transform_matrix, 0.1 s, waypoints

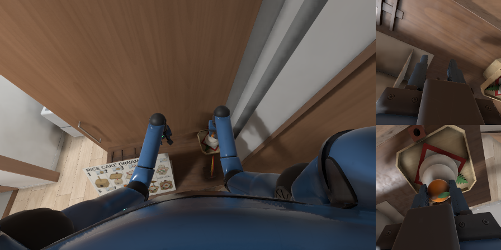R 478 -242 178, 0 0 -100, -21 -98 0, 40. L 480 70 182, 0 0 -100, 30 -95 0, 40. Base. Camera 98 -11 956, 52 -8 -85, -16 -99 0
right matrix: 0.977 -0.214 -0.003 0.478 -0.214 -0.977 0.001 -0.242 -0.003 0.000 -1.000 0.178; gripper: 0.040
left matrix: 0.955 0.297 0.002 0.480 0.297 -0.955 -0.003 0.070 0.001 0.004 -1.000 0.182; gripper: 0.040
base: 0.000 0.000 0.000

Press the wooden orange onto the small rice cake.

right matrix: 0.977 -0.214 -0.003 0.478 -0.214 -0.977 0.002 -0.242 -0.003 -0.001 -1.000 0.166; gripper: 0.030
left matrix: 0.955 0.297 0.002 0.480 0.297 -0.955 -0.004 0.070 0.001 0.004 -1.000 0.182
base: 0.000 0.000 0.001
